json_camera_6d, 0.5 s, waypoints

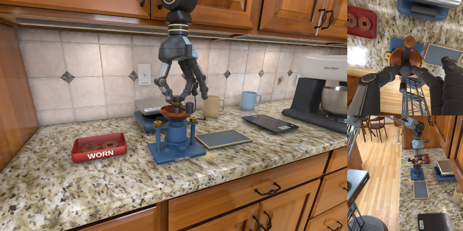R 9 -67 559, -2 95 32, 86 -15 49, 24, tips 0 -24 175, 30 99 175, 0 23 177, -30 95 176. Camera 1234, 2 -95 -31
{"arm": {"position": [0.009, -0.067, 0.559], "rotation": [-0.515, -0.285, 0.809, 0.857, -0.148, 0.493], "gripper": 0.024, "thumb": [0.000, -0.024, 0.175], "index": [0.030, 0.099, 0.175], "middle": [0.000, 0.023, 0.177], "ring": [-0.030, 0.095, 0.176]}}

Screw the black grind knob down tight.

{"arm": {"position": [0.012, -0.068, 0.557], "rotation": [-0.454, -0.299, 0.840, 0.891, -0.126, 0.437], "gripper": 0.010, "thumb": [0.000, -0.023, 0.175], "index": [0.030, 0.098, 0.175], "middle": [0.000, 0.022, 0.177], "ring": [-0.030, 0.094, 0.177]}}
